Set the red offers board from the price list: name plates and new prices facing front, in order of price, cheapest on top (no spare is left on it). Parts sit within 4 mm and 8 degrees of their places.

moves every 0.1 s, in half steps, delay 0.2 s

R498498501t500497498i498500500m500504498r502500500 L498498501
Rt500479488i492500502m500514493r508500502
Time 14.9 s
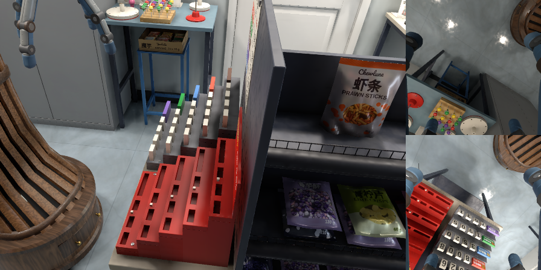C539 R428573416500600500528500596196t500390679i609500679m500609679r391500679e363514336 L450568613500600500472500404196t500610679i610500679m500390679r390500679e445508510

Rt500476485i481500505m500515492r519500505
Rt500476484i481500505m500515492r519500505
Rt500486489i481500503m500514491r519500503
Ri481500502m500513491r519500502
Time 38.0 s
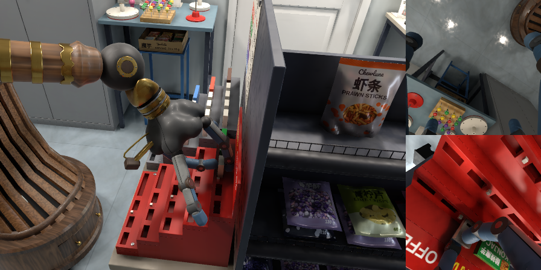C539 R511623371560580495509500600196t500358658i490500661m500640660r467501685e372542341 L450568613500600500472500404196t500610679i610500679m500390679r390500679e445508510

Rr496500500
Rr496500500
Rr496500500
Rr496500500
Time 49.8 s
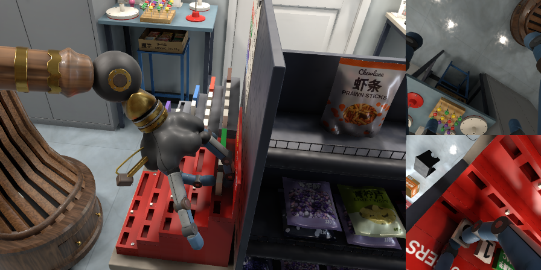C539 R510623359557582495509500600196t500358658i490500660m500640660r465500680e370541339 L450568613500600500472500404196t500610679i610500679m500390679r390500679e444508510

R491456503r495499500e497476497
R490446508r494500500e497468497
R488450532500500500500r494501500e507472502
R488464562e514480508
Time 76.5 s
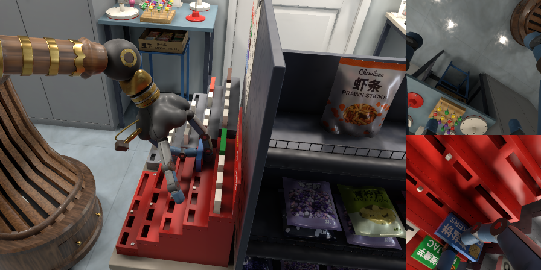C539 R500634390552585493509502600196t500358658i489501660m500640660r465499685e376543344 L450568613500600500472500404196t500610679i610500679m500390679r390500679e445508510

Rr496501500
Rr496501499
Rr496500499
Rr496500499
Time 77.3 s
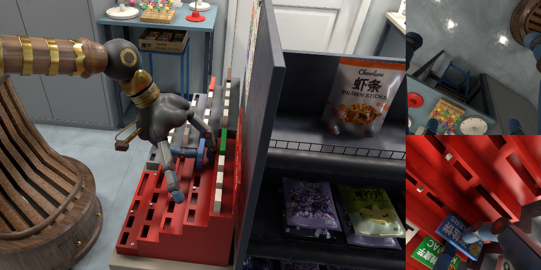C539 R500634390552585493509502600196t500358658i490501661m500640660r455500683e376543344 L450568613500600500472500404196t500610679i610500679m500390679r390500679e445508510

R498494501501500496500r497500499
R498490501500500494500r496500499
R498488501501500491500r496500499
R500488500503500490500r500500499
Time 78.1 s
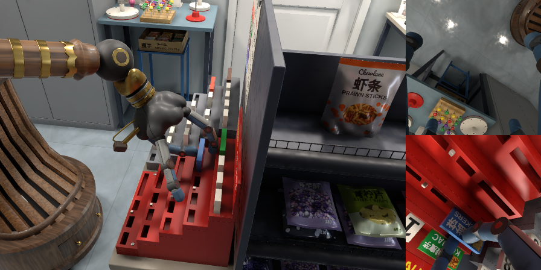C539 R500631390559581494509501600196t500358658i490501661m500640660r452500680e372545342 L450568613500600500472500404196t500610679i610500679m500390679r390500679e445508510

hold
hold
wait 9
R494486500e504486501
R492472501
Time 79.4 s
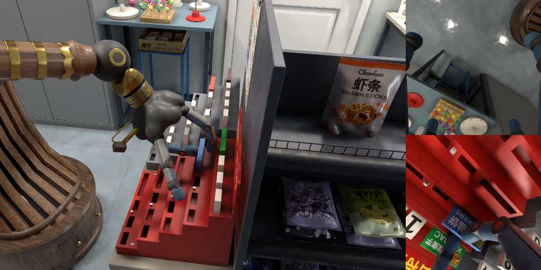C539 R500630390560580495509500600196t500358658i490500660m500640660r455500679e372545341 L450568613500600500472500404196t500610679i610500679m500390679r390500679e445508510

R490454502
R493444509
R502442533
R514450563
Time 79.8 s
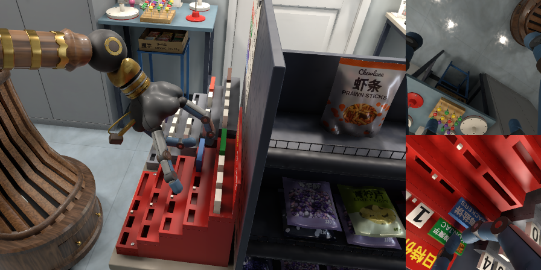C539 R499622391561579495509500600196t500358658i490500660m500640660r455500679e371539340 L450568613500600500472500404196t500610679i610500679m500390679r390500679e444508510

R526466588e565486549
R533480601e570492558
R536484604e573498565
R533484601e570502568
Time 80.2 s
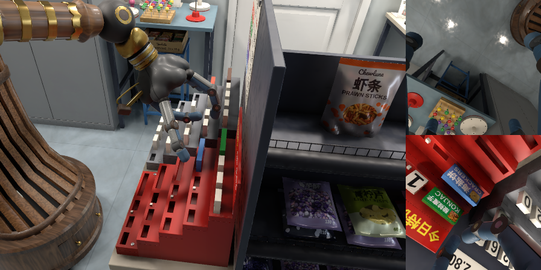C539 R504614408560580495509500600196t500358658i490500660m500640660r455500679e382535348 L450568613500600500472500404196t500610679i610500679m500390679r390500679e444508510

R531484602e567502572
R531486597
R529506585
R527526567
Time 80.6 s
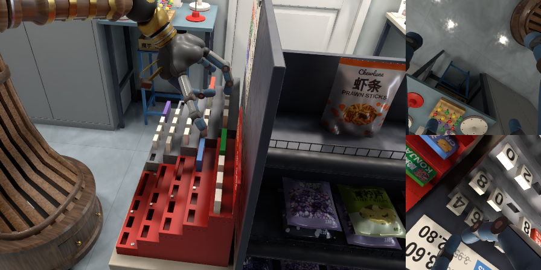C539 R512611430560580495509500600196t500358658i490500660m500640660r455500679e395535363 L450568613500600500472500404196t500610679i610500679m500390679r390500679e444508510

R517544536e527532544
R508550510e513530525
R503542497
R501528497
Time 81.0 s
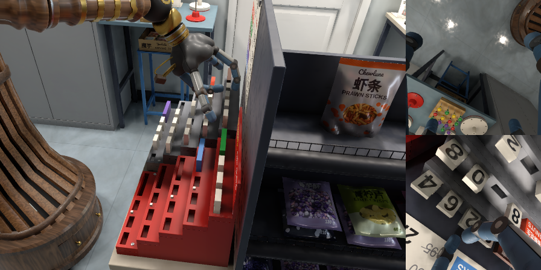C539 R517620440560580494509500600196t500358658i490500660m500640660r455500679e401541372 L450568613500600500472500404196t500610679i610500679m500390679r390500679e445508510

R501510497
hold
hold
hold
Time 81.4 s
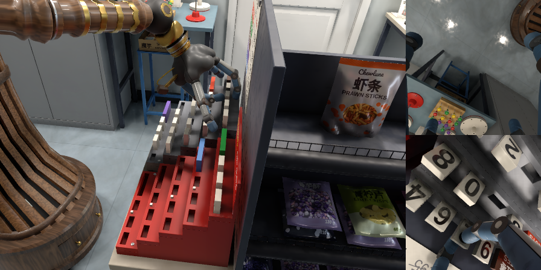C539 R518624439560580495509500600196t500358658i490500660m500640660r455500679e401543372 L450568613500600500472500404196t500610679i610500679m500390679r390500679e444508510

hold
hold
hold
R497496497
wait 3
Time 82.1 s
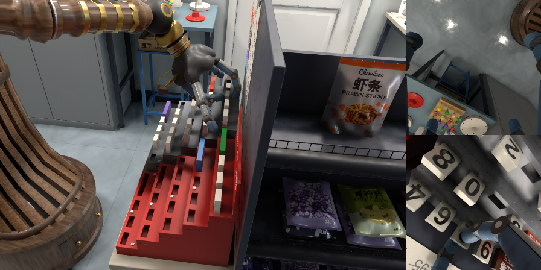C539 R517624439560580495509500600196t500358658i490500660m500640660r455500679e401543372 L450568613500600500472500404196t500610679i610500679m500390679r390500679e444508510

Rr504500501
hold
Rr504500501
Rr504500501
Rr504500501
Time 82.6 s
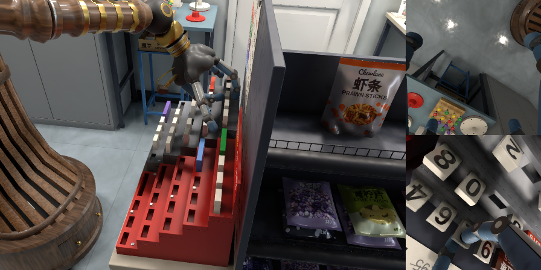C539 R517624439560580495509500600196t500358658i490500660m500640660r458500680e401543372 L450568613500600500472500404196t500610679i610500679m500390679r390500679e444508510

Rr504500501
Rr504500501
Rr504500500
Rr504500500
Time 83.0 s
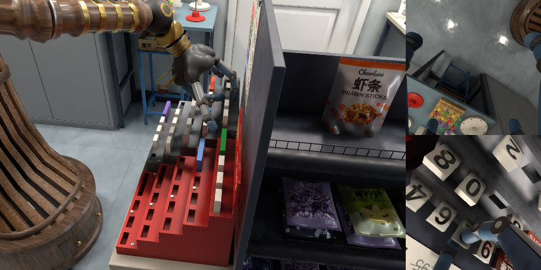C539 R517624439560580495509500600196t500358658i490500660m500640660r463500681e401543372 L450568613500600500472500404196t500610679i610500679m500390679r390500679e444508510

Rr504500500
Rr504500500
Rr504500500
Ri500501500r504500500
R497490499r504500500
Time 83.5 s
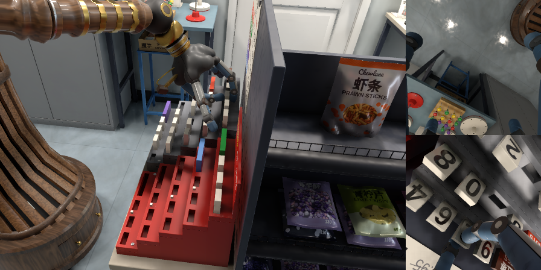C539 R517623439560580495509500600196t500358658i490500660m500640660r467500682e401543372 L450568613500600500472500404196t500610679i610500679m500390679r390500679e444508510

R496478499r504500500
R494460500i499501500r504500500
R491446499i498500500
R486432490r504499500e495458487
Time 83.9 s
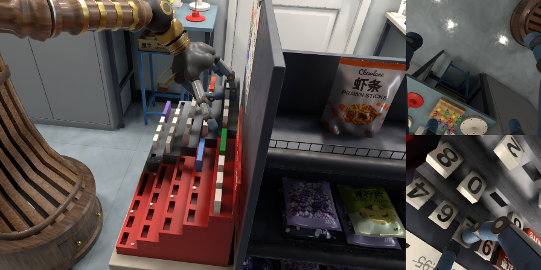C539 R517620439560580495509500600196t500358658i491500661m500640660r468500683e401541371 L450568613500600500472500404196t500610679i610500679m500390679r390500679e444508510

R481428477
R475454443
R470488411
R468506395e447504436
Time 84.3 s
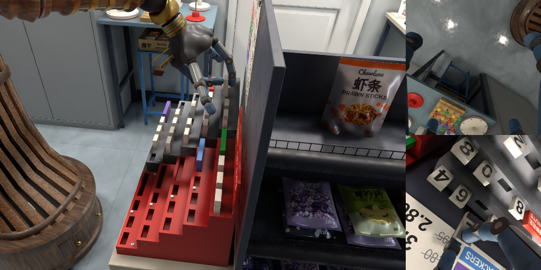C539 R514607436561579495509500600196t500358658i490500662m500640660r468500684e397533365 L450568613500600500472500404196t500610679i610500679m500390679r390500679e445508510

R467512393e443500438
R468514395e443502442
R469516396e445508448
R470510396e444508452
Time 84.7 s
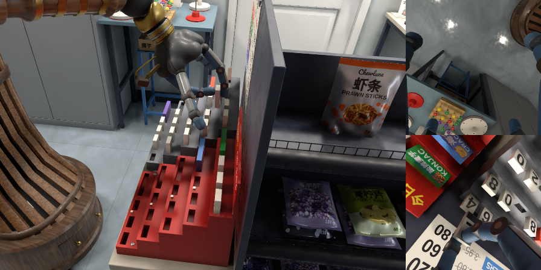C539 R508608413560580495509500600196t500358658i490500662m500640660r469500684e384533350 L450568613500600500472500404196t500610679i610500679m500390679r390500679e445507510

R469512396e440506454
R469510396e445502460
R469518398e446510464
R476526411e456516473
